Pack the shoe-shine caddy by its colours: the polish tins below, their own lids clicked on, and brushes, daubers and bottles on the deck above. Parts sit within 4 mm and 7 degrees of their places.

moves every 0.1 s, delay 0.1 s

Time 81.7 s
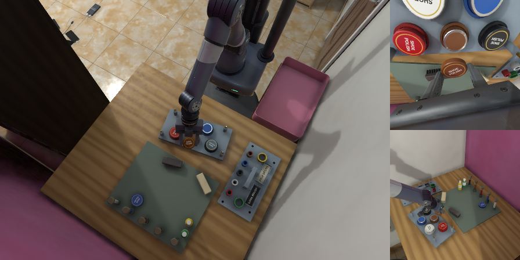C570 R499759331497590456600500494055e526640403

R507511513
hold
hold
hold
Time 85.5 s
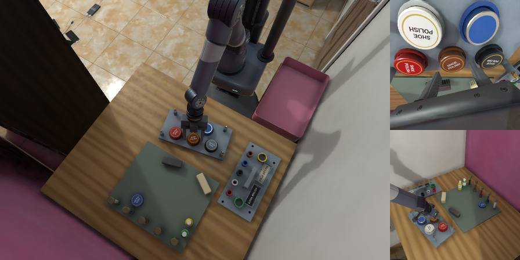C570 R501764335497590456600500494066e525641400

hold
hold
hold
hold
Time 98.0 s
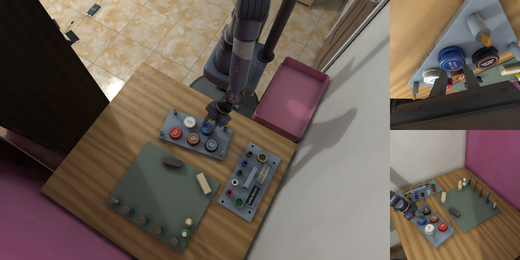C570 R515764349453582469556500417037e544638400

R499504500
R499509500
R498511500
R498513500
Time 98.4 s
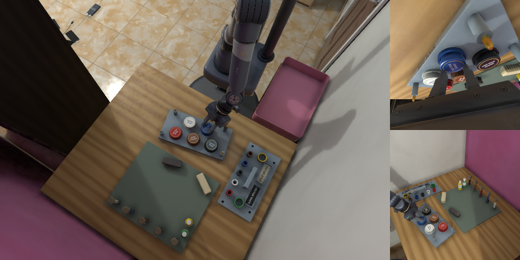C570 R515765348453582468556500417037e544639399

R498513500
R498512500
R499504501
R500496501
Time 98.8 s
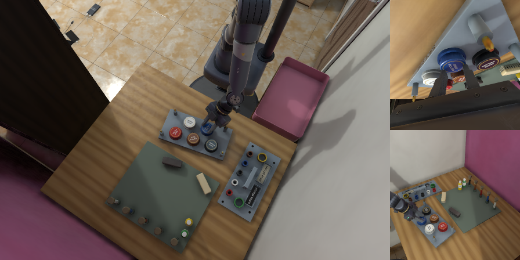C570 R515765348452582468556500417037e544639398

R500495501
R500496501
hold
hold
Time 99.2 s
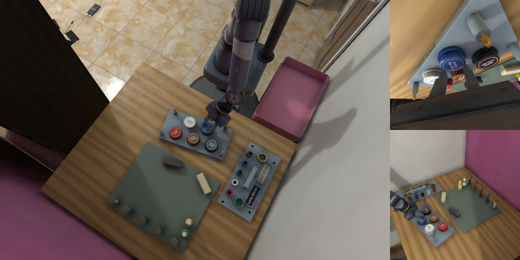C570 R515764349453582469556500417037e544638400

R503490496500500500496
R507481489501499499500
R516476479502496496500
R524476470504494494500
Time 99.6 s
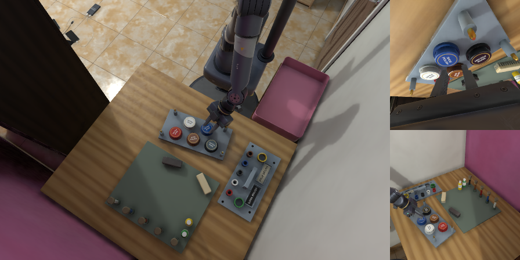C570 R517759345454583469557501418033e545637403

R530477464506493492500
R533481461508492491500
R534487461509490490500
R535493461509489489500
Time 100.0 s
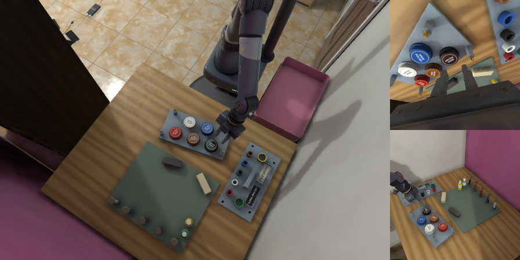C570 R533749327471592475568501426033e548637403

R535498461510490489500
R534503461511490490500
R534508462510490491500
R533511463509490492500
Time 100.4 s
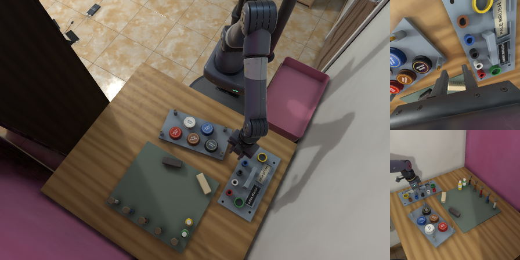C570 R546749311487598486577501436033e549643391

R532513463509491493500
R529514465508493494500
R522515474505495495500
R513513484503497497500
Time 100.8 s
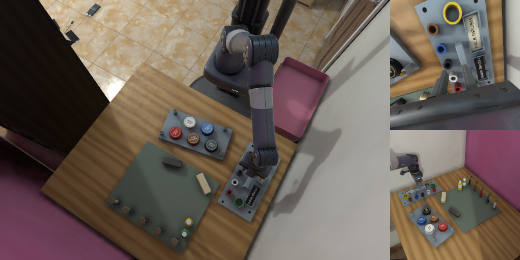C570 R561757294499600499585501447033e554661370

R506507493
hold
hold
hold
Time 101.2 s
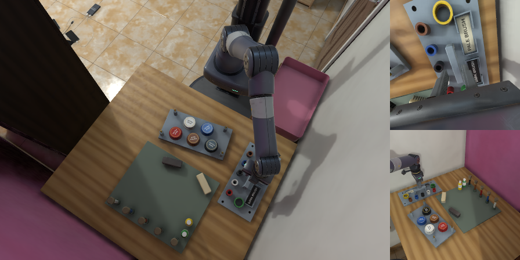C570 R562759292500600500585500448033e554664368

hold
hold
hold
R499498501
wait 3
R500509502
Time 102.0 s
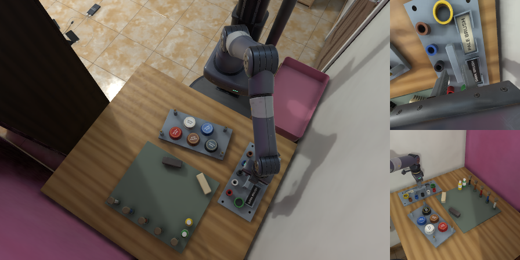C570 R562758292500600500585500448033e554664368

R501519502
R501521502
R500516501
R499508502
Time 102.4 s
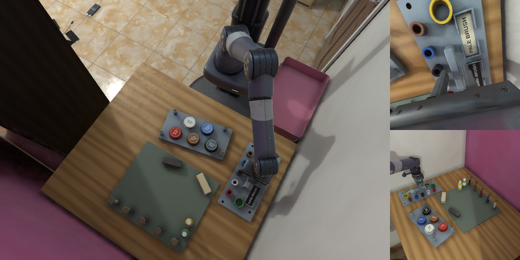C570 R563765293500600500585500448033e555666366

hold
R500499501
hold
R500499501500499500468
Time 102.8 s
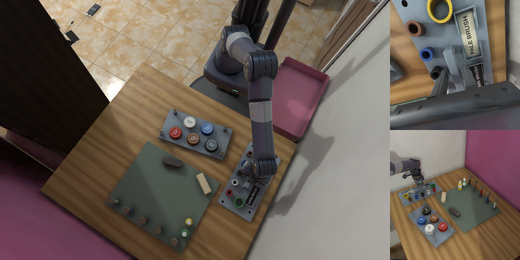C570 R563767293500600500585500448033e555667366

hold
hold
hold
hold
